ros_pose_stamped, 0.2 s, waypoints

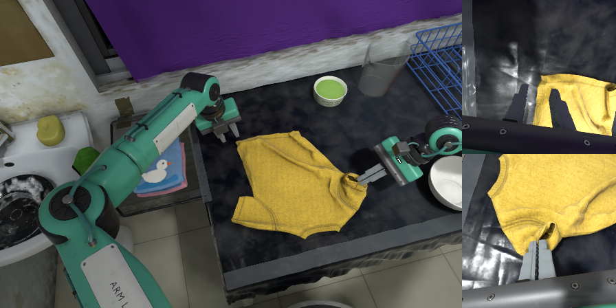R 482 -178 802, 5 63 -78, 95 20 22, 2. L 710 124 818, -1 -27 -96, -2 -96 27, 31. Base. Camera 205 209 1536, 52 -9 -85, -25 -97 -6
right_pose: {position: {x: 0.4818, y: -0.1781, z: 0.8019}, orientation: {x: -0.565, y: -0.755, z: -0.281, w: 0.177}}
right_gripper: {position: 0.0018}
left_pose: {position: {x: 0.7096, y: 0.1243, z: 0.8185}, orientation: {x: 0.991, y: -0.012, z: -0.002, w: 0.135}}
left_gripper: {position: 0.0308}
base: {forward: 0.0000, left: 0.0000, turn_left: 0.000}

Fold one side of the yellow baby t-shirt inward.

right_pose: {position: {x: 0.4824, y: -0.1824, z: 0.7875}, orientation: {x: -0.539, y: -0.763, z: -0.306, w: 0.185}}
right_gripper: {position: 0.0017}
left_pose: {position: {x: 0.7093, y: 0.1248, z: 0.8185}, orientation: {x: 0.990, y: -0.012, z: -0.002, w: 0.139}}
base: {forward: -0.0001, left: 0.0001, turn_left: 0.000}
